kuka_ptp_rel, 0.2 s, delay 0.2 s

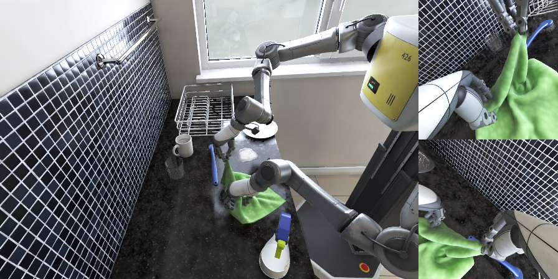R joints 72 31 -90 98 34 -60 88, 666 39 982, -1 5 -100, 97 24 0, 0, tips 17 40 135, 26 54 136, 6 54 137, -11 51 132. L joints 25 40 -48 108 15 -69 54, 615 202 901, 0 0 -100, -99 10 0, 30, tips 15 -28 134, 25 -73 135, 6 -74 135, -11 -74 131. Torso joints 861. Camera 650 690 1633, 9 -76 -64, -100 -5 -8

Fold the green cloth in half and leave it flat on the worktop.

L: PTP_REL {A1 -0.01, A2 -0.03, A3 -0.01, A4 -0.12, A5 -0.02, A6 0.10, A7 -0.03}
L: GRIP(29.7)
